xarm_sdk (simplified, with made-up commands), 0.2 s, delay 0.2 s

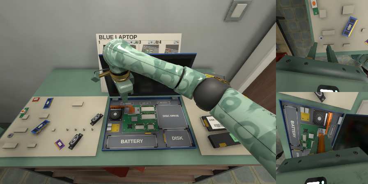R 483 54 109, 0 -1 -100, 91 41 0, 16. L 363 531 82, 0 0 -100, -30 -95 0, 32. Base. Head -1 47. Camera 152 -1 507, 68 -1 -73, -1 -100 0
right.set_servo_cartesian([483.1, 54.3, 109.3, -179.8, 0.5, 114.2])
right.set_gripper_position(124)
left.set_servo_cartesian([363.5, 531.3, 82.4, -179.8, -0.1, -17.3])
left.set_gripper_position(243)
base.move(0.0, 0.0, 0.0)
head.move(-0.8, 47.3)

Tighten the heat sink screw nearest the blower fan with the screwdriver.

right.set_servo_cartesian([482.8, 53.7, 101.8, -179.9, 0.6, 107.3])
right.set_gripper_position(82)
left.set_servo_cartesian([363.3, 531.1, 82.0, -179.8, 0.0, -17.3])
base.move(-0.1, 0.0, 0.0)
head.move(-0.9, 47.3)
